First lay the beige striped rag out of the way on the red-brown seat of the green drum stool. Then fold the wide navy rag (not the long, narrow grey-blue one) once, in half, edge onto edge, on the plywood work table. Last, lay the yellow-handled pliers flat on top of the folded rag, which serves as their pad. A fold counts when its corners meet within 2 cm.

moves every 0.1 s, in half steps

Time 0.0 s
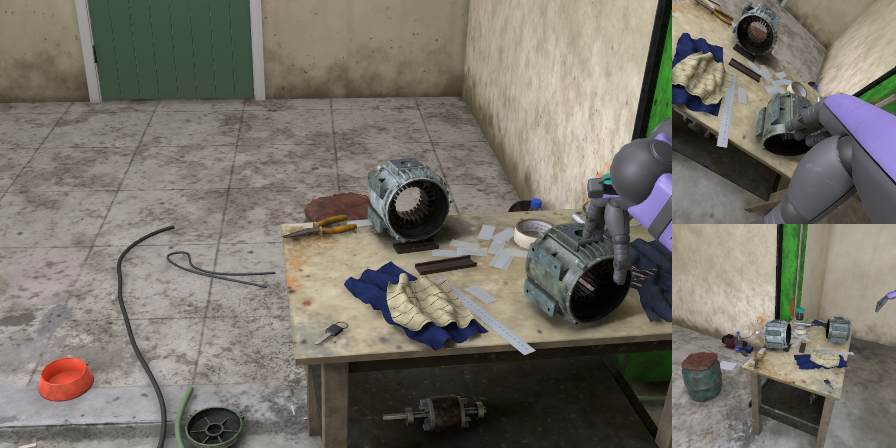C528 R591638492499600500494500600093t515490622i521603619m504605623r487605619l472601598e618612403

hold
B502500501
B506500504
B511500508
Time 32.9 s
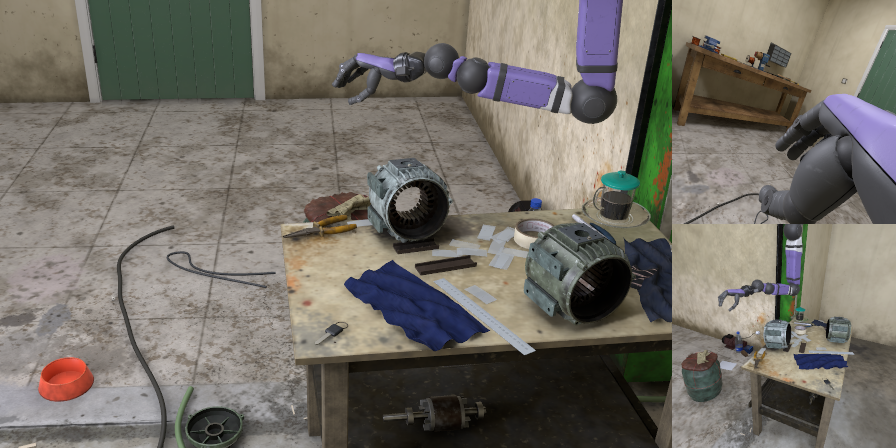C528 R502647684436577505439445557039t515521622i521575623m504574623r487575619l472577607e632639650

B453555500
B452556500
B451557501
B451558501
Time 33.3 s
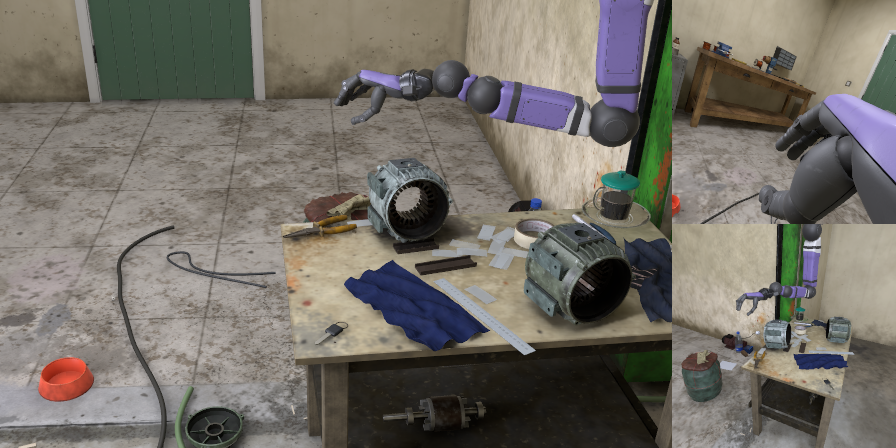C528 R503647656436577505439445557039t515521622i521575623m504574623r487575619l472577607e634639619

B451558501
B450558501
B450558501
B451558501
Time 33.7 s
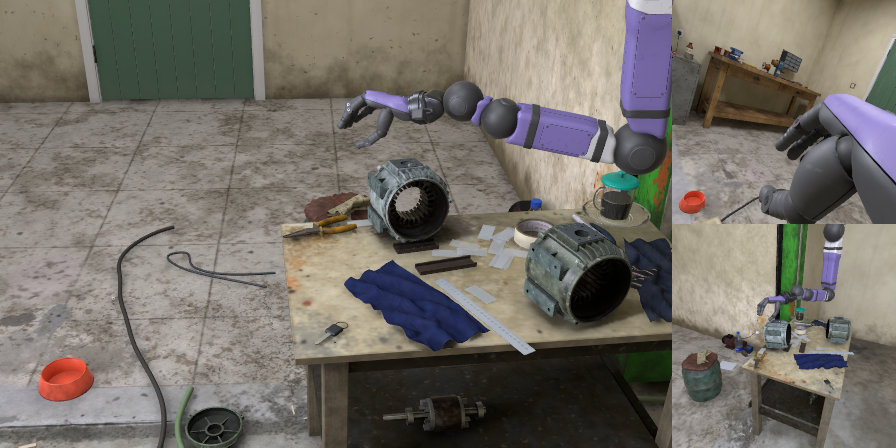C528 R505647619436577504439445557039t515521622i521575623m504574623r487575619l472577607e635639587

B451557500
B452557500
B453556501
B454554501
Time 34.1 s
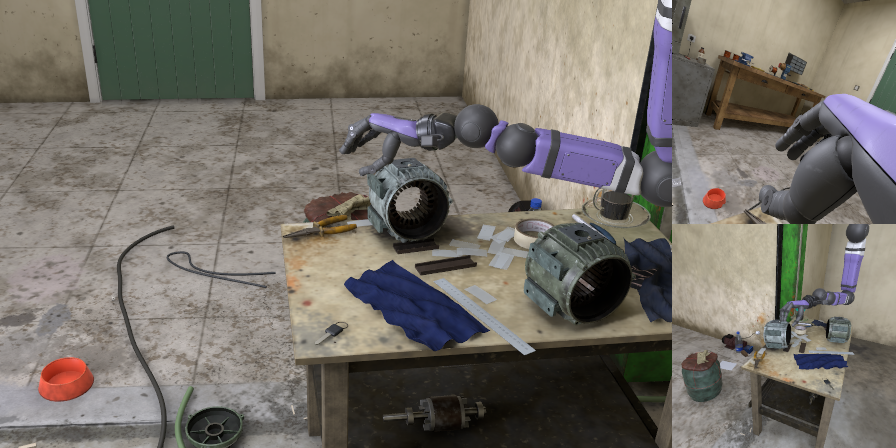C528 R506647587436576504439445557039t515521622i521575623m504574623r487575619l472577607e637639555

B455552501
B457551501
B459549501
B461547500
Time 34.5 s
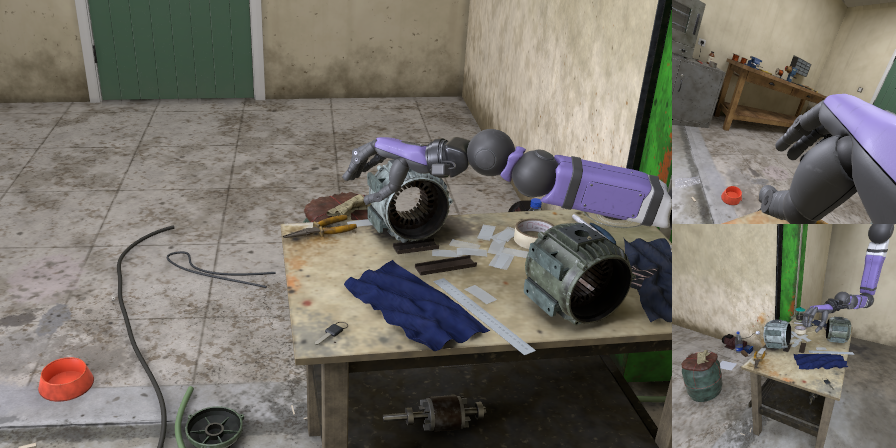C528 R508647558436577504439445557039t515521622i521575623m504574623r487575619l472577607e639639526

B463544500
B464542501
B467539501
B470536500
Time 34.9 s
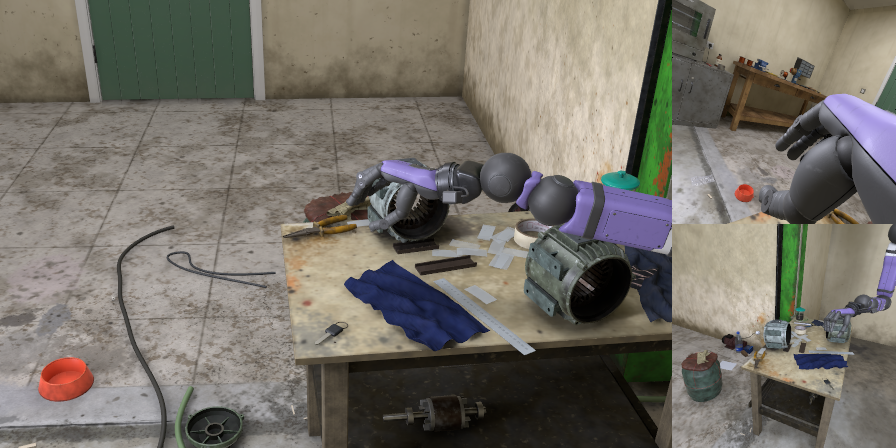C528 R509647535436577504438445557039t515521622i521575623m504574623r487575619l472577607e640639503

B472533500
B475530501
B478527501
B481523500
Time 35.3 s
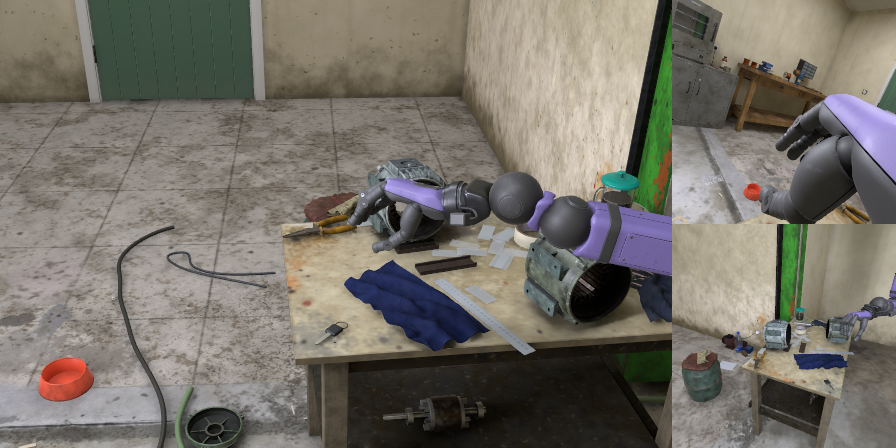C528 R510647519436577504438445557039t515521622i521575623m504574623r487575619l472577607e641639486

B483520500
B486516500
B490512500
B493508500
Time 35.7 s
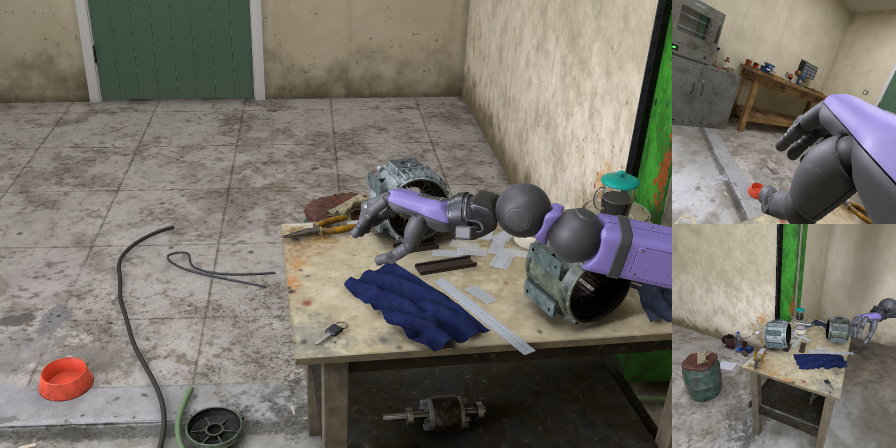C528 R510647511436577504438445557039t515521622i521575623m504574623r487575619l472577607e641639476

B496505500
hold
hold
hold
